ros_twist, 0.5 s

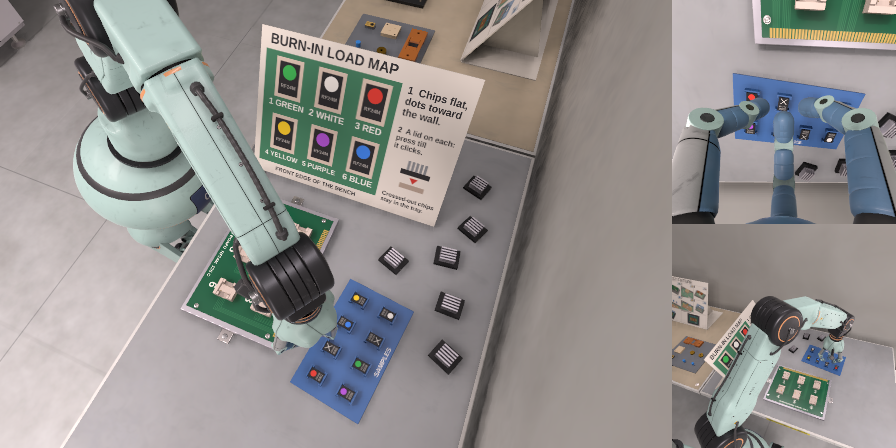R 430 -301 105, -1 2 -100, 53 84 1, 23, tips 0 -25 147, 21 12 146, 8 -4 131. Camera 548 -448 790, -18 44 -88, 95 31 -4

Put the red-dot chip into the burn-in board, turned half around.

twist: {linear: {x: 0.053, y: -0.094, z: -0.107}, angular: {x: 0.00, y: -0.01, z: -0.29}}
gripper: {position: 0.023}
thumb: {thumb_x: 0.000, thumb_y: 0.000, thumb_z: 0.000}
index: {index_x: 0.000, index_y: 0.000, index_z: 0.000}
middle: {middle_x: 0.000, middle_y: 0.000, middle_z: 0.000}
